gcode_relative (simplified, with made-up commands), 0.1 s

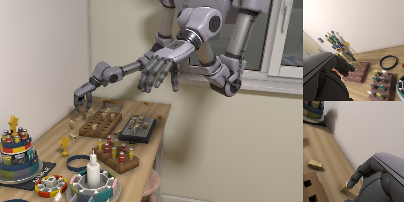R 403 -397 94, 5 1 -100, 97 -22 5, 11, tips 15 28 125, 22 64 126, 5 44 74, -11 40 66, -27 38 59. L 439 260 394, 17 0 -99, -99 0 -17, 96, tips 15 12 123, 26 -105 124, 5 -106 125, -16 -106 122, -40 -102 103. Base. Camera 905 868 620, -55 -76 -33, -82 57 5

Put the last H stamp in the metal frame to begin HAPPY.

T1 G91 G1 X12.1 Y-6.1 Z-8.2 A-0.1 B0.1 C-2.0 S10.6
